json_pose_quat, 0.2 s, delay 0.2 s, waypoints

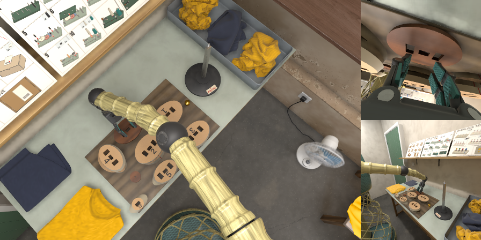R 790 18 60, -62 -24 -75, 36 -93 0, 55. Base. Camera 375 -90 1452, 24 -11 -97, -43 -90 -1
{"arm": {"position": [0.790, 0.018, 0.060], "rotation": [0.065, 0.920, 0.170, -0.348], "gripper": 0.055}, "base": [0.000, 0.000, 0.000]}

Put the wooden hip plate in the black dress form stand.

{"arm": {"position": [0.787, 0.019, 0.040], "rotation": [0.069, 0.921, 0.173, -0.344]}, "base": [0.000, 0.000, -0.001]}
